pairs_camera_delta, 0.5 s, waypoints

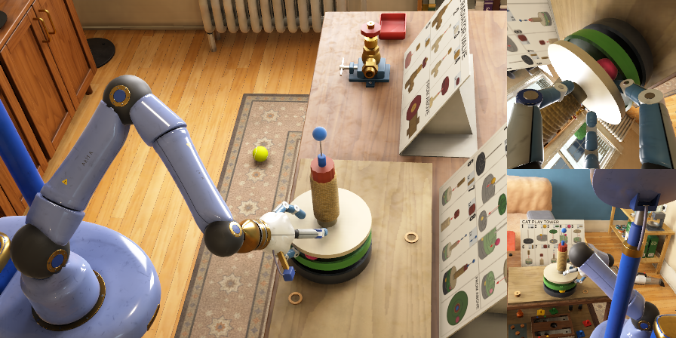R 114 133 1504, 67 2 74, -74 2 67, 60, tips 0 -38 147, 33 19 147, -33 19 146. Base. Camera 1311, -13 -69 -71

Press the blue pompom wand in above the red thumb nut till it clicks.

position x=+3 y=+3 z=-3 rotation rx=-0.7 ry=-4.1 rz=-4.3 grip=+1 thumb thumb_x=+0 thumb_y=+0 thumb_z=+0 index index_x=+0 index_y=+0 index_z=+0 middle middle_x=+0 middle_y=+0 middle_z=+0 | base forward=+0 left=+0 turn_left=+0.0
